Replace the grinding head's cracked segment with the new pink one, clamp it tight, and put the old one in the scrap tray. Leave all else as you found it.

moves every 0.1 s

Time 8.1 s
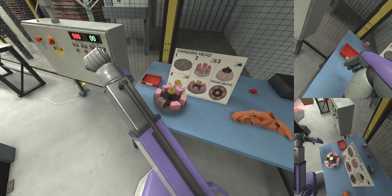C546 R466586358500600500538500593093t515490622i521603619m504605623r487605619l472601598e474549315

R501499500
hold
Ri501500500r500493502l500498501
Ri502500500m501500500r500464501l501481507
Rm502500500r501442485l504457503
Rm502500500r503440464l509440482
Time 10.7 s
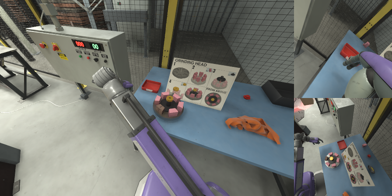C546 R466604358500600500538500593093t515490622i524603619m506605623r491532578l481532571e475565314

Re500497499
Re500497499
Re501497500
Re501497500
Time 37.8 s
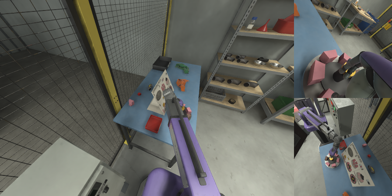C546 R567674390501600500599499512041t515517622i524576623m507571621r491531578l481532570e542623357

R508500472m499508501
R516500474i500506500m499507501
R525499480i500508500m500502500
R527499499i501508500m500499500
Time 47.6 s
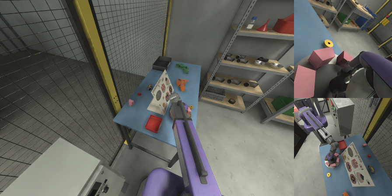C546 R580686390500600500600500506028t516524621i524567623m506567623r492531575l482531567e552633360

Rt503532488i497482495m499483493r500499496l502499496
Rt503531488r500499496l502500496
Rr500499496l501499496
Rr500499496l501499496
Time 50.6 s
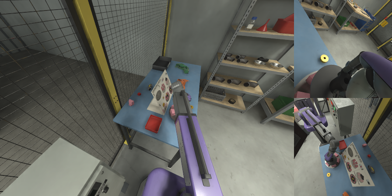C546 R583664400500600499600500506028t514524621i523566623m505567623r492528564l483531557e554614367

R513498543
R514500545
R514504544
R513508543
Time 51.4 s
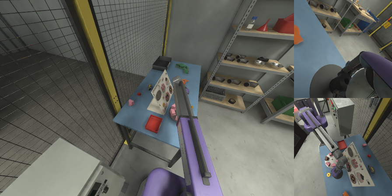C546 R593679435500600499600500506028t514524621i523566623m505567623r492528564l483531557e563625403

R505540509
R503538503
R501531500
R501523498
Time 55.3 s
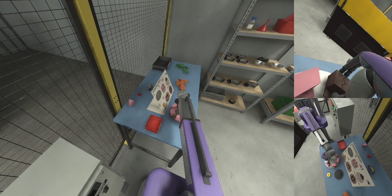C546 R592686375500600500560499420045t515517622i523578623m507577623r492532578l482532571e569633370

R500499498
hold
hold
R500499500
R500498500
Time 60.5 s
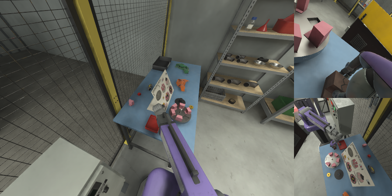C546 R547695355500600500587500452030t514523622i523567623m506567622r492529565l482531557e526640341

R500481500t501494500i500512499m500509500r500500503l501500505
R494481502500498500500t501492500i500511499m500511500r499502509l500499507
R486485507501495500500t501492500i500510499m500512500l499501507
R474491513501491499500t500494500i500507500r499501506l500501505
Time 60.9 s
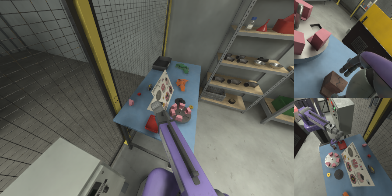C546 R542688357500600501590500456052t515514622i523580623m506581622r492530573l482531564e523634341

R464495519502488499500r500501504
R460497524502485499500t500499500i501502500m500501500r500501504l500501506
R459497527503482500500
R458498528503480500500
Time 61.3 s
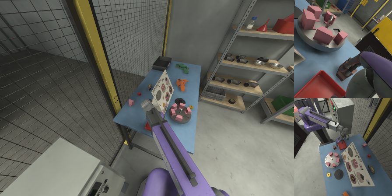C546 R525687368501600504598499479056t515512622i524583623m506583622r492531578l482532569e508633345

R458499529504479500500l500501502
R459499530504478501500
R461499530504478501500
R461499531505477501500
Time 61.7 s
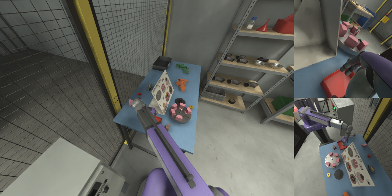C546 R507686382500600509599499511056t515512622i524583623m506583622r491531578l482532570e493634348

R461499532505476502500
R462499533504476502500
R463500533504476502500
R463500534504476502500
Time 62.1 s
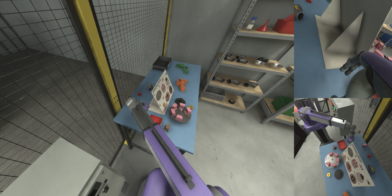C546 R490687396494599512589500545056t515512622i524583623m506583622r491532578l482532570e483634352

R463499534504477503500
R464499535504477503500
R465500536504478503500
R465500537504480504500
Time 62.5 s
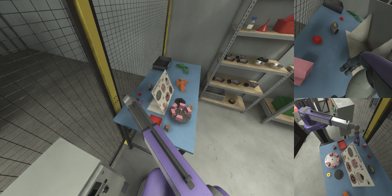C546 R475687410488598513573500569056t515512622i524583623m506583622r491532578l482532570e477635359

R466500537503482504500
R469499534502484503500
R473499530502487503500
R481500523502491502500
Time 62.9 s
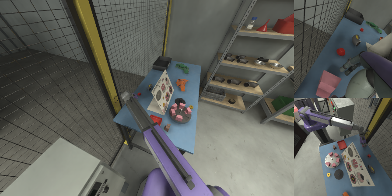C546 R460687425481597512553500585056t515512622i524583623m506583622r491532578l482532570e471636371

R488500516502494502500
R494499508
hold
hold
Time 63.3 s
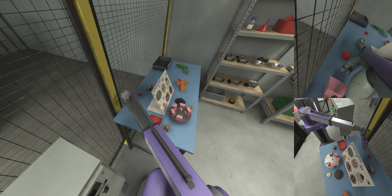C546 R457687429479597512550500587056t515512622i524583623m506583622r491531578l482532570e469637375

hold
hold
hold
R501499500
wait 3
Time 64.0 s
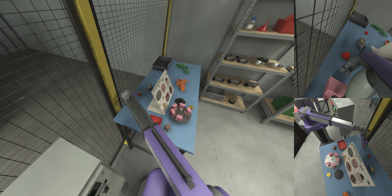C546 R457688429479597512550500587056t515512622i524583623m506583622r491532578l482532570e470637375

R501507499500498500500t500503500i500494500m500497500
R500516499500497500500t500506500i500491500m500493500
R500519499500498500500t500510500i500489500m500490500
R501516499t500509500i500489500m500489500
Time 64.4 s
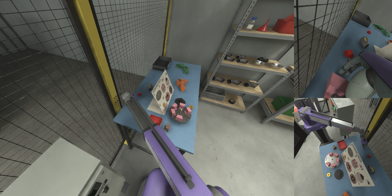C546 R457693429479597512547500588043t515518622i524575623m506577622r491532578l482532570e470642375

R501509499t500507500i500489500m500489500
Rt500504500i500490500m500489500
Rt500505500i499502500m500496500
Rt500499500i499500500m500501500
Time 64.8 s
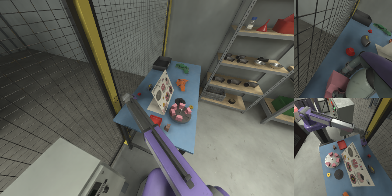C546 R457696429479597512547500588028t515523622i524566623m506566623r491532578l482532570e470644375

Rt501512496i499493498m500496498r500499498l501500499
Rt502524491i498485496m499488495r500499496l501499496
Rt503531487i498482495m499484493l502499496
Rr500499496l502499496
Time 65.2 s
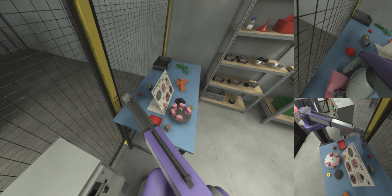C546 R457696429479597512547500588025t515526621i524565623m506565622r492531575l483531567e470644375

Rt504531487i498482495m499484493r500499496l502499496
R501497499r500499496l501499496
R503491497r500499496l501499496
R506484493500502500500r500499496l500500497
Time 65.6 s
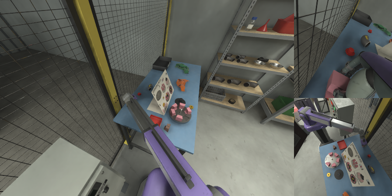C546 R457695428479597512547500588024t515526621i524565623m506565622r492529572l484530562e471643374

R513481484500505500500
R521480475500508500500i497482495r500499496l500500498
R529479468501510500500
R533479465501512499500r500500496l500501498
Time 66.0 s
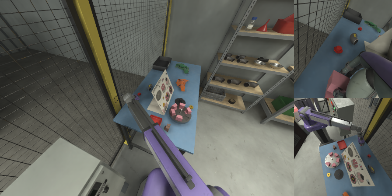C546 R466687419480597514557499582024t515526622i524565623m506565622r492528568l483530559e476636365

R535479464500514499500
R536479465500515499500
R536479466500516499500r500500497
R537479466500517499500
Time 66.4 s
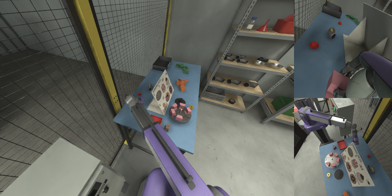C546 R481679404484597519573499568024t515526622i524565623m506565622r492529565l483531557e484629351

R539479468500518499500
R539480469500518499500
R540480470500519498500
R542479471500520498500
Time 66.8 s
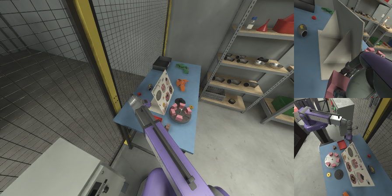C546 R498670391491597523589497546024t515526622i524565623m506565622r492529565l483531557e492622341

R542480472500520498500
R542480474500520498500
R543480476499520499500
R546480477499521499500
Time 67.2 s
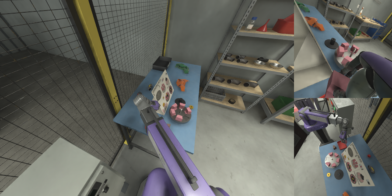C546 R516662380499597525598496518024t515526622i524565623m506565622r492529565l483531557e501616336

R546482479500521498500
R547482480500521498500
R548482482499521498500
R549484485499520498500
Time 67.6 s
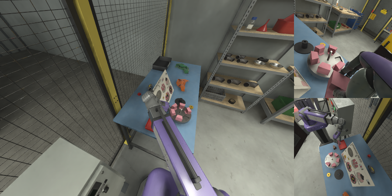C546 R536654372508597524599494488024t515526622i524565623m505565622r492529565l483531557e513610336

R551485488499520498500
R551487490499520499500
R552490494499519499500
R553493497499519498500
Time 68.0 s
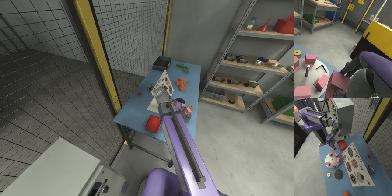C546 R558650367515597519592493461024t515526622i524565623m505565622r492529565l483531557e528606341

R554498502499518498500
R553505506500517498500
R549514509500517498500
R543524512499516499500i497481494m500485494l501500500
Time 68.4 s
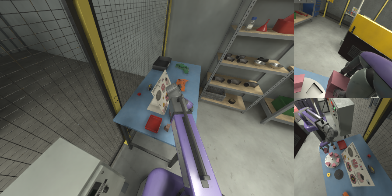C546 R580652369522597514578491438024t515526622i524565623m505565622r492529565l483531557e546609352

R535534513499515499500
R526541511500513499500
R516543508500511499500
R508539504500509499500
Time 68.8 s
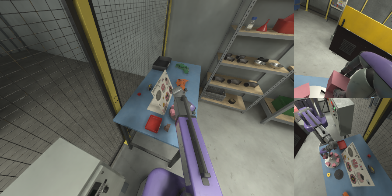C546 R591669374525597508565490424024t515526622i523564623m506565622r492528564l483531556e556624363

R504530501500506500500
R502522499
R501510499500501500500
R500502499
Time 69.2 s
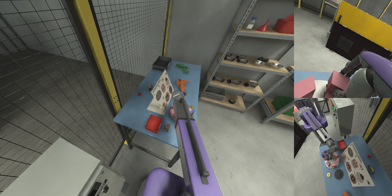C546 R592680375526596506560489421024t515526622i523564623m506565622r492528564l483531556e558633366

hold
hold
R501501497501501500500
R501504496502502500500
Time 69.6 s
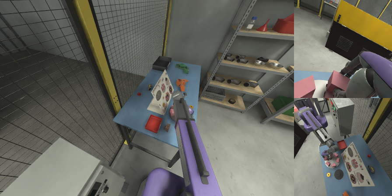C546 R592681374526596507559490420024t515526622i523564623m506565622r492528564l483531556e558633366

R501504497
R501504498
R500504498
R500503499
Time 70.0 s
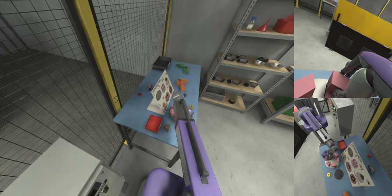C546 R592683374526596507558490419024t515526622i523564623m506565622r492528564l483531556e558635365

R499500500
R499499501
R498499502
R498499502501500501500
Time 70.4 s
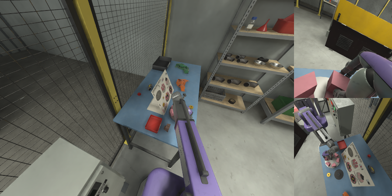C546 R591683375526596507558490419024t515526622i523564623m506565622r492528564l483531556e558635366

R500500500503500502500
R502501498504500504500
R502502496505500504500
R502503496506500504500
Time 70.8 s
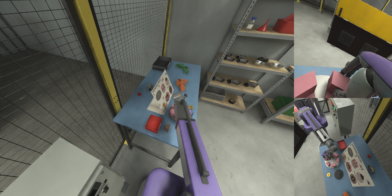C546 R591685375521597513559498419024t515526622i523564623m506565622r492528564l483531556e559634364

R502504497
R502503497
R502502498
hold
R501500499
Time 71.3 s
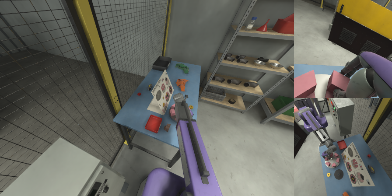C546 R592686374520597515559501419025t515525622i523564623m506565622r492528564l483531556e561635362

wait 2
Rt502516495i499491498m500492497
R501499499t499500500i499500500m500499500r500500501
Rt500499500i500501500m500501500r500500501
Ri500501500r500500499
Ri500501500m500501500r500500499
R500498499t500500499i500501500m500501500
R501489499t500496500i500505500m500505500r500500501l500500501
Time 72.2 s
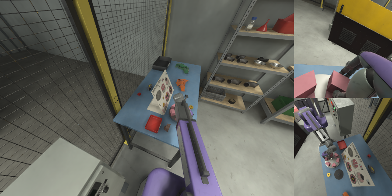C546 R592685374520597515559501419030t514523621i523567623m506567623r493528565l483531557e561635362

R501479500500499500500t501493500i500509500m500509500r499501506l499500502
R501472504500495501500t501492500i501511500m500511500l499500508
R501470511499489502500t500491500i501512500m500511500r499502509l500500510
R502476525498482502500t500491500i501511500m500511500r500502507l500501509
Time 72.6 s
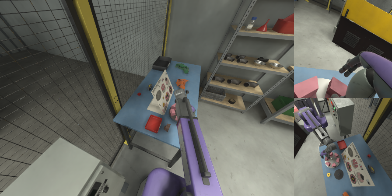C546 R592674378516597516568501426053t515513622i524581623m506580623r492530574l483531565e560626362

R503483538497475502500t500494500r500501503l500500505
R504491546496470503500r500501503l500501502
R504497549496467503500l500501502
R504502548496466502500l500501502
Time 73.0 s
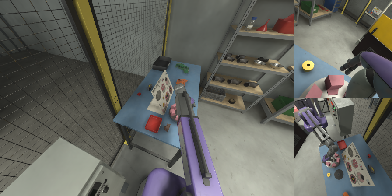C546 R593671398505599514593501463062t515509622i524586623m506586623r492531578l482532569e561621372

R503505547496465501500l500501502
R503508547496465500500
R503511547496465500500
R503515546496466499500l500500501
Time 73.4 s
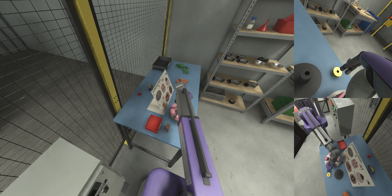C546 R594675419499600506599500514063t515509622i524586623m506586623r492531578l482532570e564624382

R502518545496467499500
R502520540497472499500
R502521532499478499500
R501520520500485499500
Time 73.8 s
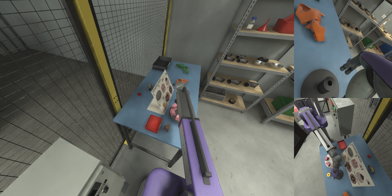C546 R594684435500600500587501550063t515509622i524586623m506586623r492531579l482532570e569631392

R501516510500491499500
R501509503500495500500
hold
hold
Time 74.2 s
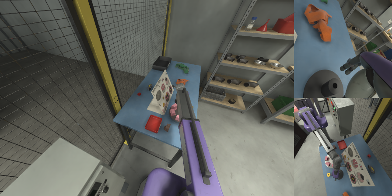C546 R594688437500600499583500555063t515509622i524586623m506586623r492531579l482532570e570635393

R500499499501500500500
hold
R500500499m500498500
R500506499t500504500i500497500m500495500
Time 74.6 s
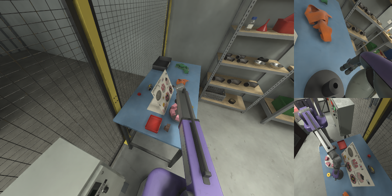C546 R594689437500600500583500555062t515509622i524586623m506585623r492531579l482532570e570635393

R501512499t500507500i500493500m500492500
R501517499t500510500i500490500m500490500
R501519499t500509500i500491500m500489500
R500517498t500507500i500492500m500489500
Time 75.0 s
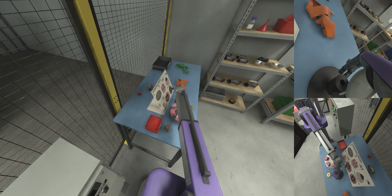C546 R594697437500600500583500555040t515519622i524575623m506573623r492531579l482532570e570642393

R500513498t500505500i500491500m500489500
R500507499t500505500i500492500m500495500
R501502499t500502501i500492500m500501500
Rt500504499i499495499m500496498r500500499
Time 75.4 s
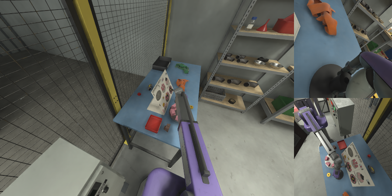C546 R594700437500600500583500555032t515521623i524567623m506569623r492531579l482532570e570645394

Rt501517495i498491498m499489496r500499496l501499497
Rt502522492i498488497m499486495l501499496
Rm499488496r500499496l502499496
Rt502523493i498487497m500486496r500499496l502500496
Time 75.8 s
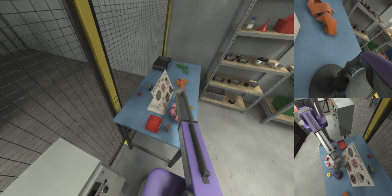C546 R594700437500600500583500555028t516523621i524566623m506566623r492530575l483531566e570645393

Rr500499496l501500496
Rt501524492i498486497m500485495r500499496l501499496
Rt502528490i498484496m499484494r500499496l500499496
Rt502531488i498483495m499482492r500499496l500500496
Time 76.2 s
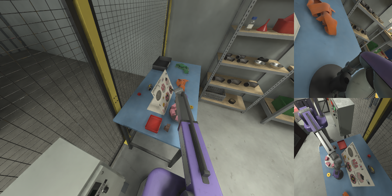C546 R594700437500600500583500555028t516523622i524565623m507566623r492529570l483530560e570645393

Rt502532487i497482495r500499496
Ri497483495r500499496l500500498
R500496498r500500496l500500498
R500487498
R500475499
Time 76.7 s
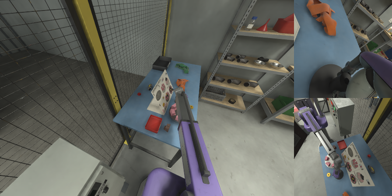C546 R594697436500600500583500555028t515523622i524565623m507566623r492529565l483531557e570644393

R500460498t503533487m498482492r500500497
R499448496
R497444490
R494446484
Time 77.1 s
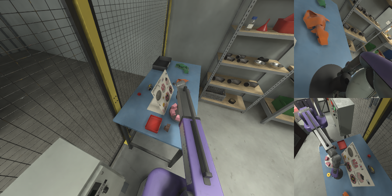C546 R593677434500600500583500555028t515523622i524565623m506566623r492528564l483531556e569627391

R491454473
R489461464
R488471456
R487480452
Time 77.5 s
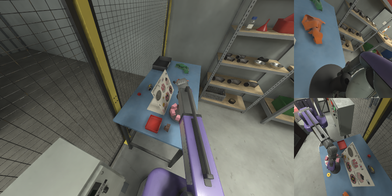C546 R588663418500600500583500555028t515523622i524565623m506566623r492528564l483531556e565614376

R486487449
R486491449
R488496453
R490500458
